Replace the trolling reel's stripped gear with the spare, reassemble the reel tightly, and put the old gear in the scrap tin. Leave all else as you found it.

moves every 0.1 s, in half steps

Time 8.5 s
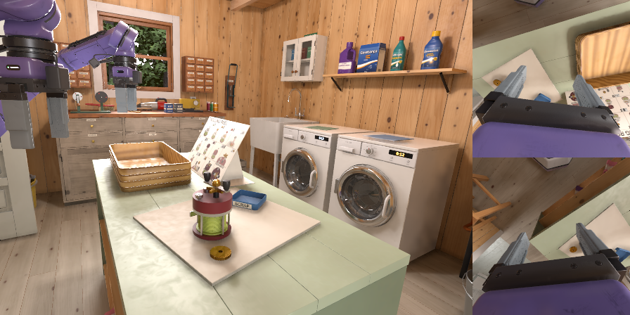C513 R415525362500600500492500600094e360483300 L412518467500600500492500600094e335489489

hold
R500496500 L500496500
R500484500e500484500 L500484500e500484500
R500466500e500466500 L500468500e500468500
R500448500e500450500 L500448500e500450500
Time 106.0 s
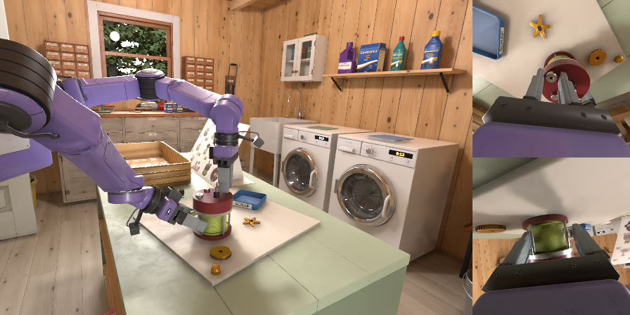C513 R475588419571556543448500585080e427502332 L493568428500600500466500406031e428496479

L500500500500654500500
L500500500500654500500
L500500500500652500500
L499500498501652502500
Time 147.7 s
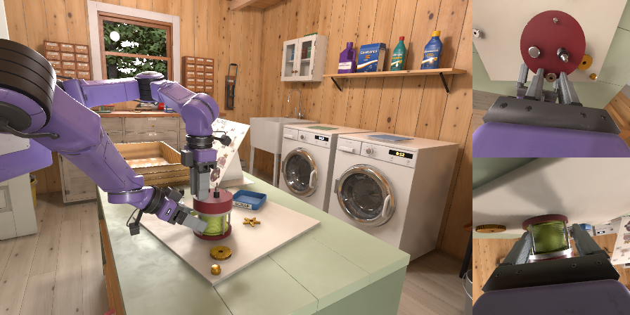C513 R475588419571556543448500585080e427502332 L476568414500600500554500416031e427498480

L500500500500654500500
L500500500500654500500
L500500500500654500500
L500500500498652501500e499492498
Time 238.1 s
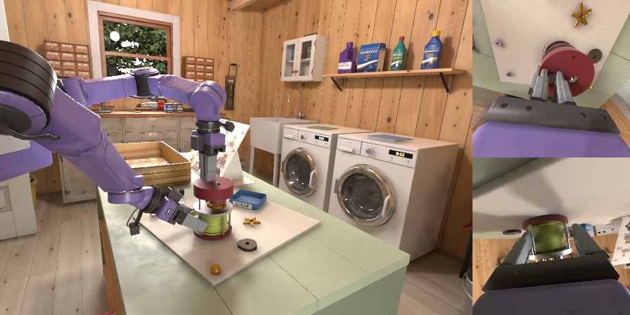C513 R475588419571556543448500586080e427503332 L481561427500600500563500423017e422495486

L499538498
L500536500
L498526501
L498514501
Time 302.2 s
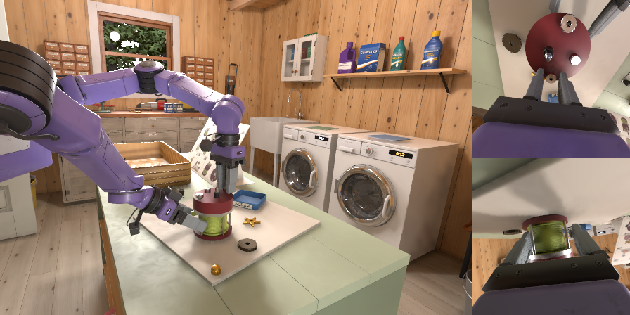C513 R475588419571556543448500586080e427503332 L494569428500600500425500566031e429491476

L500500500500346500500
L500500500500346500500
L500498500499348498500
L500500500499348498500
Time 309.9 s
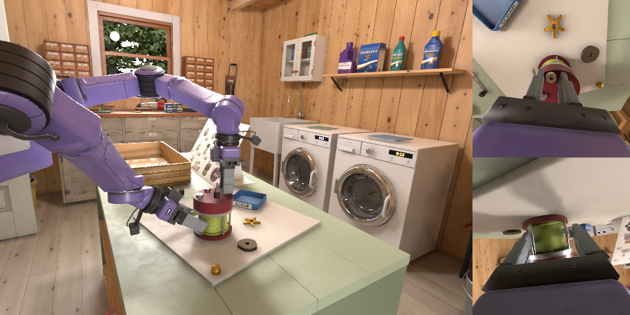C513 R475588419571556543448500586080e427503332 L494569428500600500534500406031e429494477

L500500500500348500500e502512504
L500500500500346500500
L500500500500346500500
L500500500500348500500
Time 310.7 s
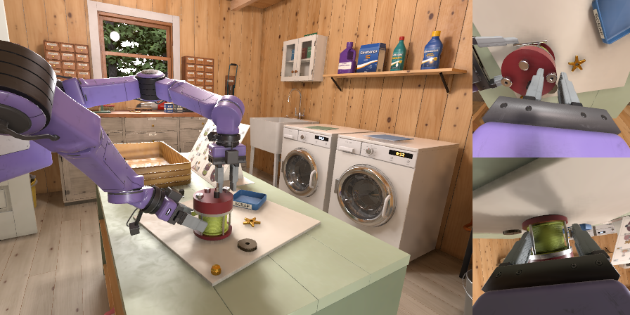C513 R475588419571556543448500586080e427503332 L494569427500600500589500545031e429497478

L500500500500394500500
L500500500500440500469
hold
hold
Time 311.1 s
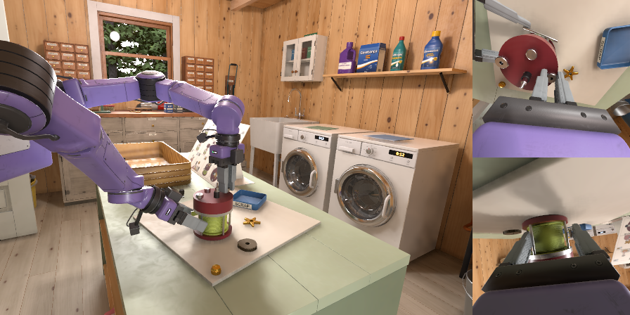C513 R475588419571556543448500586080e427503332 L494569428500600500568500574018e429498478

hold
hold
hold
L498500501501546502500
L498500501501594502500
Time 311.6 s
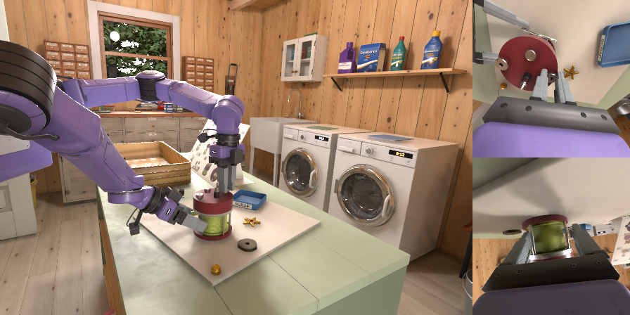C513 R475588419571556543448500586080e427503332 L494569428500600500575500566018e429498478

L498500501501632502500
L500500500500648500500
L500500500500652500500
L500500500500652500500
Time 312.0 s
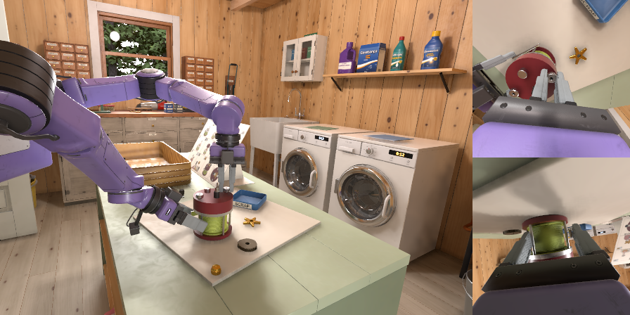C513 R475588419571556543448500586080e427503332 L494569428500600500600500492018e429496478

L500500500500652500500
L500500500500652500500
L500500500500654500500
L500500500500654500500
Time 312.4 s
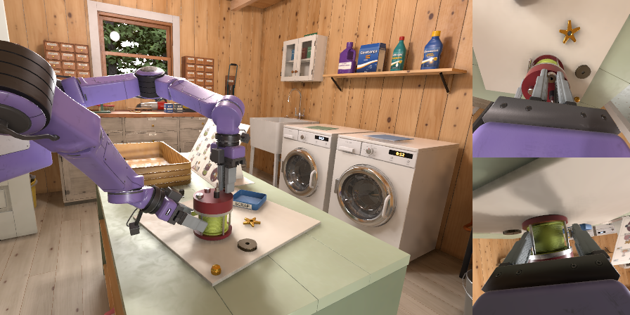C513 R475588419571556543448500586080e427503332 L494569428500600500560500420018e429495477

L500500500500652500500
L500500500500652500500
L500500500500652500500
L500500500500652500500
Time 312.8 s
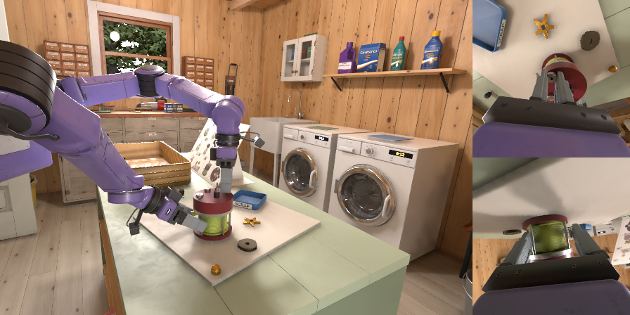C513 R475588419571556543448500586080e427503332 L494569428500600500481500402018e429494477

L500500500500652500500
L500500500500652500500
L499500498500654500500
L499500498500654500500
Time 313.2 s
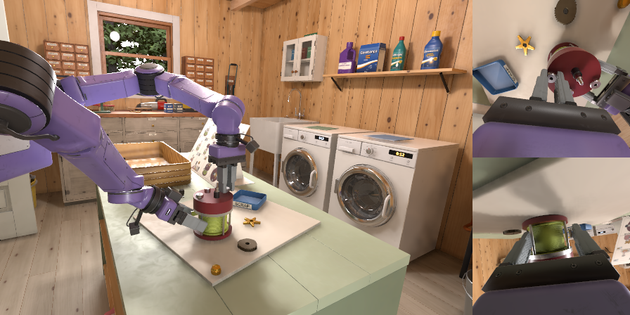C513 R475588419571556543448500586080e427503332 L494569428500600500414500449018e429493476

L499500498500654500500
L499500498500654500500
L499500498500654500500
L500498500500654500500
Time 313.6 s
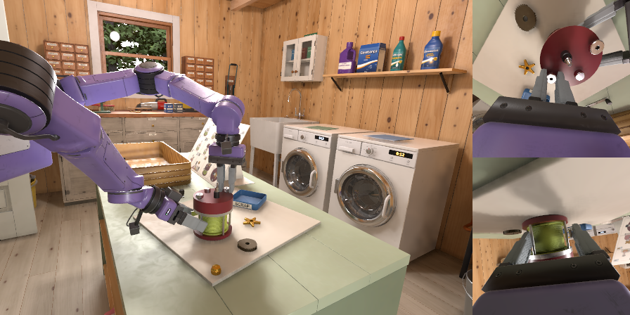C513 R475588419571556542448500586080e427503332 L494569427500600500402500520020e429492476

L498498501500654500500
L500500500500654500500
L500500500501654502500
L500500500501646502500
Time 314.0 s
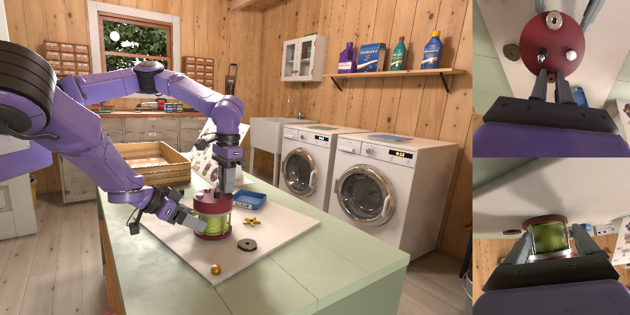C513 R475588419571556542448500586080e427503332 L494569428500600500460500592019e429491476

L500500500500606500500
L500500500500560500500
hold
hold
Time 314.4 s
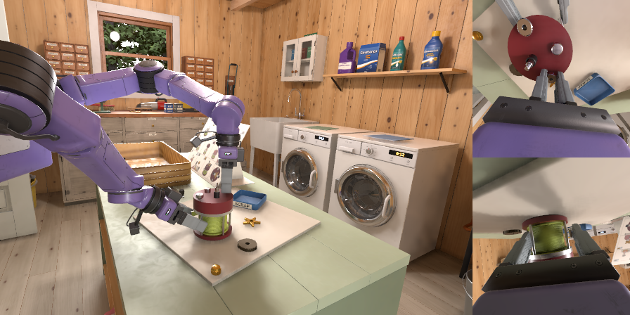C513 R475588419571556542449500586080e427503332 L494569428500600500494500600018e429491475

hold
hold
L500500500500502500511
hold
hold
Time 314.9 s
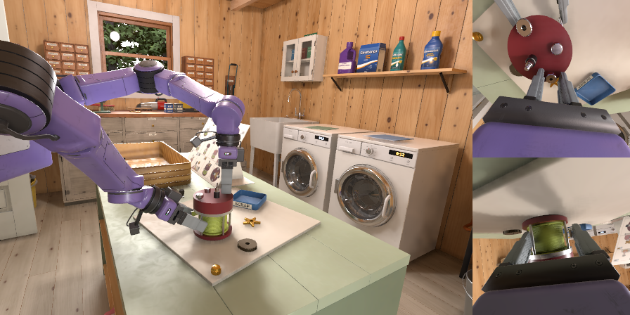C513 R475588419571556542449500586080e427503332 L494569428500600500496500600029e429491475

hold
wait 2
L505480502500484500500
L511464504500464500500
L523466507500426500500
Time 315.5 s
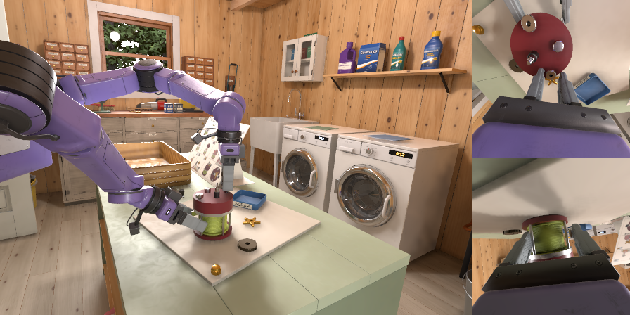C513 R475588419571556542449500586080e427503332 L495566428500600500485500599029e429490475

L533482510500394500500
L540498511500368500500
L543504514500358500535
L543506514500354500500
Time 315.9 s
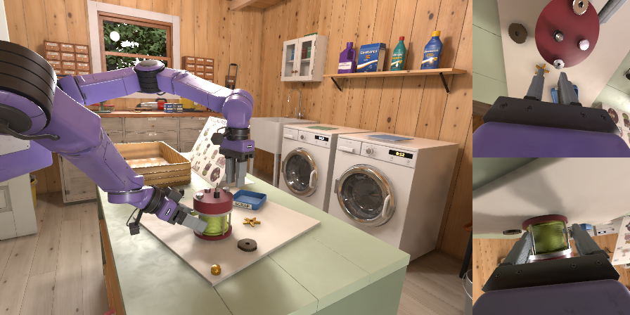C513 R475588419571556542448500586080e427503332 L501565430500600500424500565044e430490472

L543506514502354499500
L543506514502354499500
L543508514502354499500
L544520516501354497500
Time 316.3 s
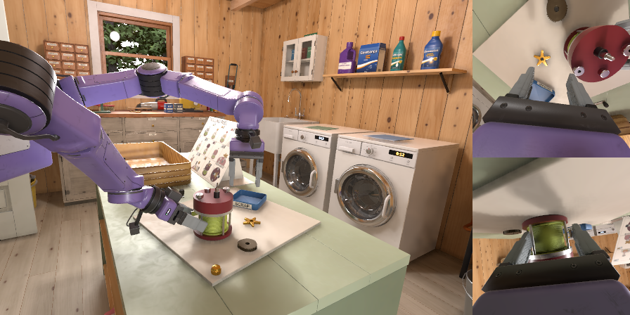C513 R475588419571556542448500586080e427503332 L508566432499600500400499490064e433493468

L541538515501360497500
L534576513499386498500
L526608508499418498500
L513616505499452498500
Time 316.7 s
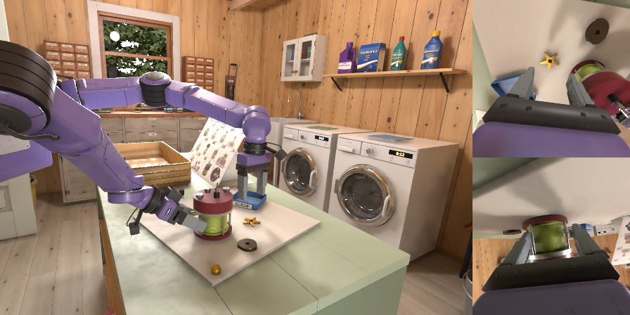C513 R475588419571556543448500586080e427503332 L513578434499600500424499434064e437500463

L505602502
L502568499
hold
hold
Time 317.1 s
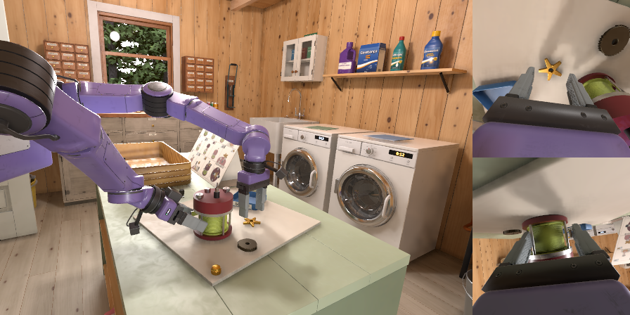C513 R475588419571556543448500586080e427503332 L514589434500600500429500430064e438508460

hold
hold
L501520502
L501540502
L498550501
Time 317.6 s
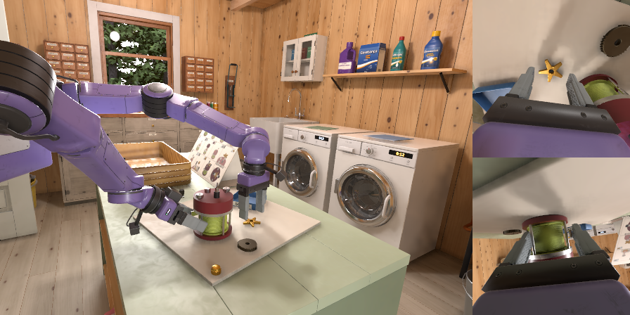C513 R475588419571556543448500586080e427503332 L514591435500600500429500430064e438509460

L499544498
L499528498
hold
L500504500
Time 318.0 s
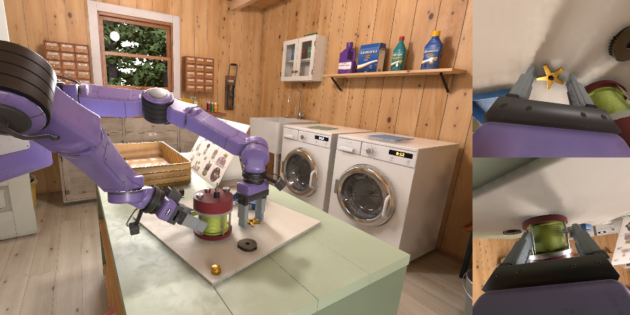C513 R475588419571556543448500586080e427503332 L514597435500600500429500430064e439513459

hold
L500500500500500500460
L500500500500500500460
L500500500500500500460
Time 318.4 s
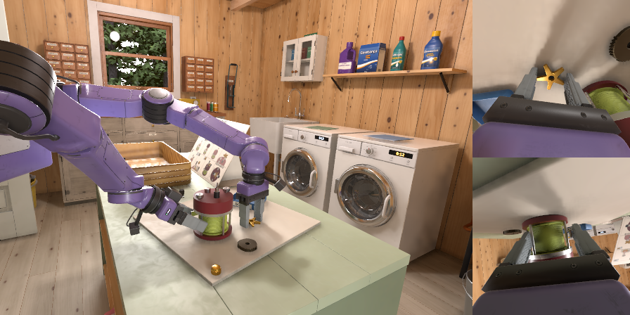C513 R475588419571556543448500586080e427503332 L514597435500600500429500430054e439513459

L500500500500500500490
L500500500500500500490
L500500500500500500490
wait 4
L500472500
L500440500
L499398498500492500500
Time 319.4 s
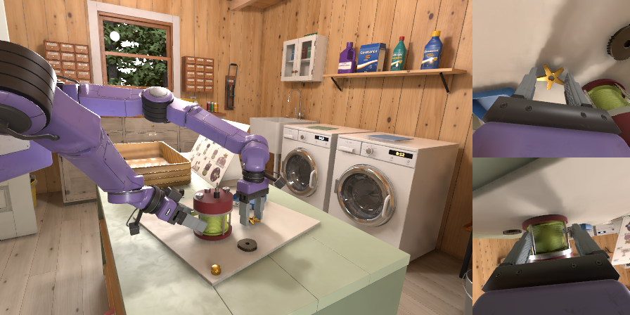C513 R475588419571556543448500586080e427503332 L514596435500600500429500430054e438511460

L493370494501478502500
L482366488501442502500
L470378482501406502500
L462406477500374500500
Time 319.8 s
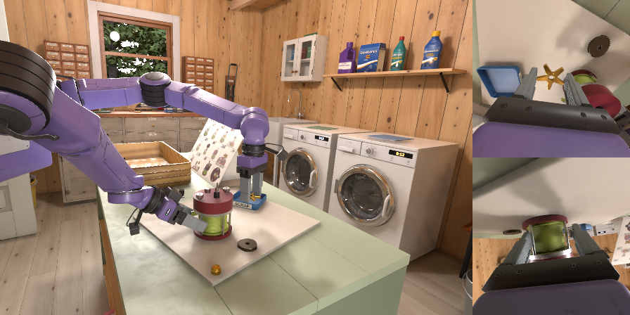C513 R475588419571556543448500586080e427503332 L512574433500600500448500415054e436499464

L457430473500358500500
L455448472500350500500
L454454470499348503500e483476525
L455456472499348503500
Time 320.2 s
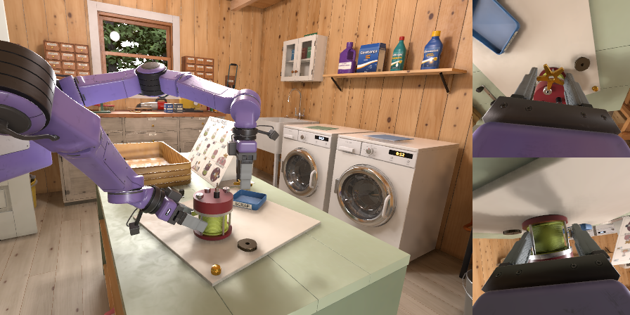C513 R475588419571556543448500586080e427503332 L506565429501600500515500401054e433492469

L455458472498348501500
L455458472500348500500
L455458472500348500500
L457458471501348502500
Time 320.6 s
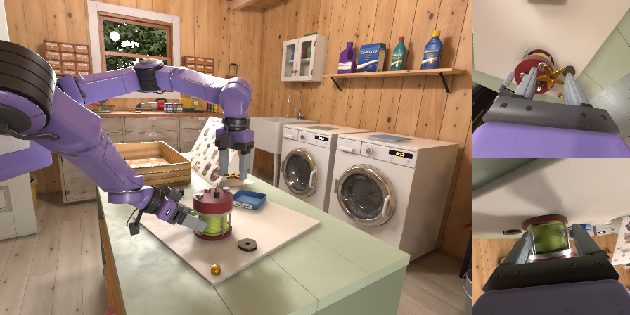C513 R475588419571556543448500586080e427503332 L498557424501600500589499455054e430489473

L457460471501348502500
L455466472498348501500
L457478473500354500500
L466512478500384500500
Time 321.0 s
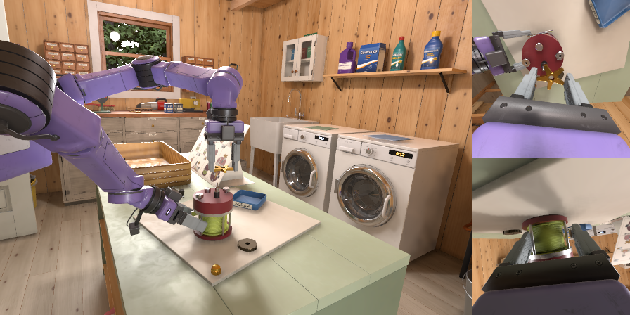C513 R475588419571556543448500586080e427503332 L491551420501600500593499536054e428487475

L477544486500420500500
L488548492498456501500
hold
hold
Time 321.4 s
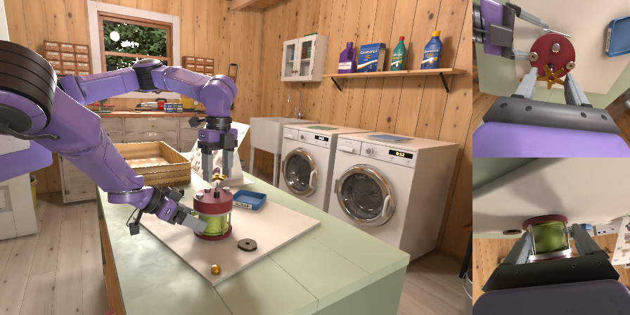C513 R475588419571556543448500586080e427503332 L488557418500600500575500566054e428489476

hold
hold
L500500500
L500504500
L500510500
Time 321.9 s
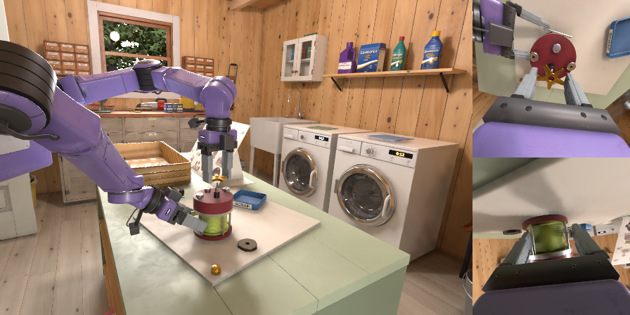C513 R475588419571556543448500586080e427503332 L488558418500600500575500567054e428490476

L500518500
L500528500
L500534500
L500538500
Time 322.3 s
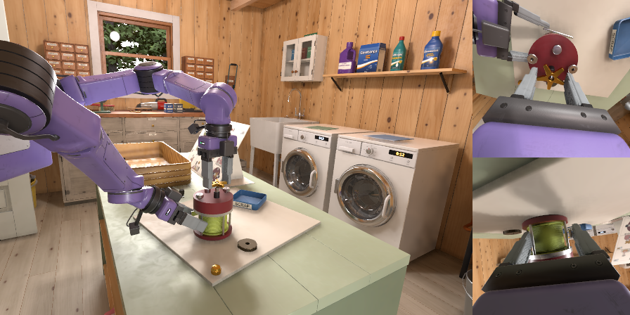C513 R475588419571556543448500586080e427503332 L488562418500600500575500567054e429491476

L500532500
hold
L500510500
L500506500
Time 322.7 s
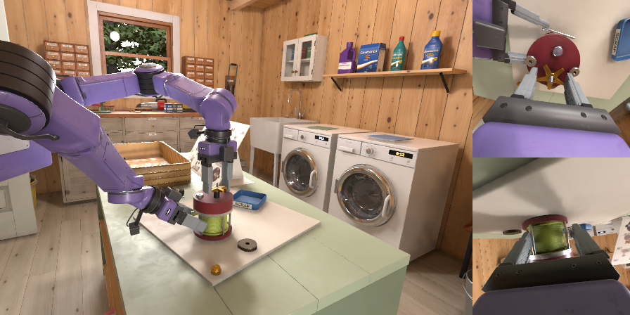C513 R475588419571556543448500586080e427503332 L488565418500600500575500566054e429493476

hold
hold
L500506500502548499500
L500506500502594499500
L500506500502634499500
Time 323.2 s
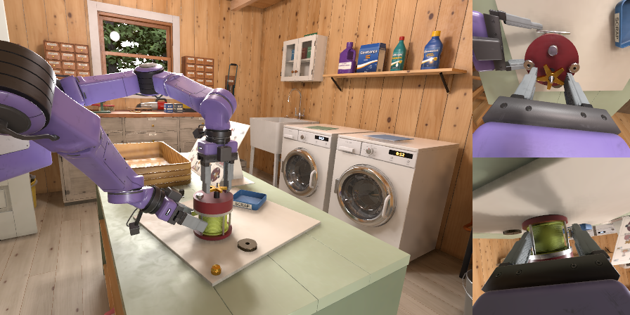C513 R475588419571556543448500586080e427503332 L488565418500600500590500543054e429492475

L500506500502648499500
L500506500502652499500
L500506500500654500500
L500506500500654500500
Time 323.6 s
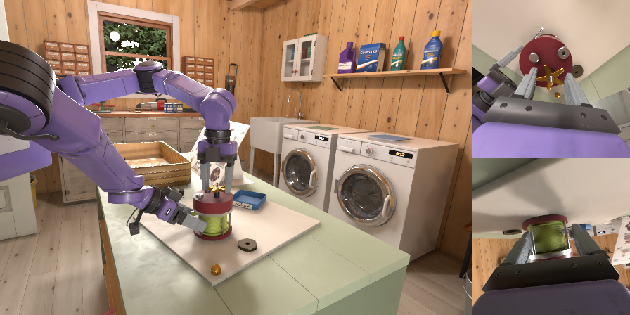C513 R475588419571556543448500586080e427503332 L487565418500600500593500462054e429491475

L502506499500654500500
L502506499500654500500
L502506499500654500500
L502506499500654500500
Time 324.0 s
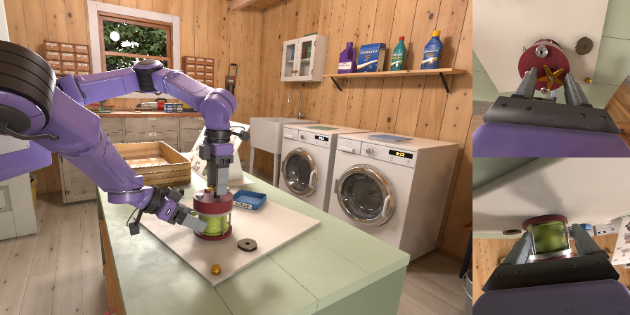C513 R475588419571556543448500586080e427503332 L487565418500600500533500406054e429490474

L502506499500654500500
L502506499500654500500
L502506499500654500500
L502506499500654500500
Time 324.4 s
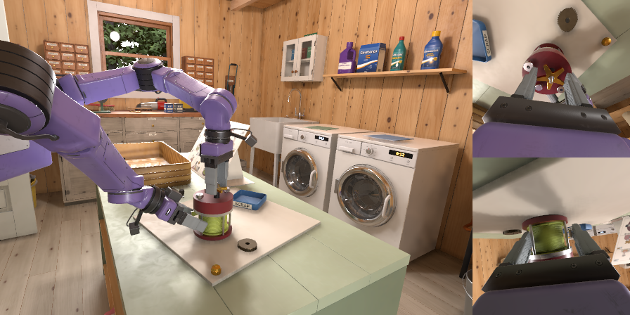C513 R475588419571556543448500586080e427503332 L487565418500600500451500413054e429489474

L502506499500654500500
L501506497500654500500
L501506497500654500500
L501506497500654500500
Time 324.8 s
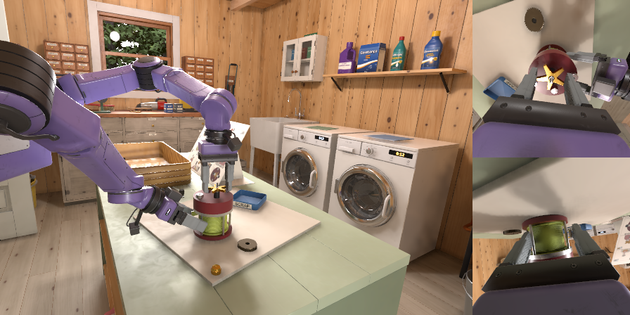C513 R475588419571556543448500586080e427503332 L488565418500600501402500479054e429488473

L501506497498654501500
L501506497498654501500
L499506498498654501500
L499506498500654500500
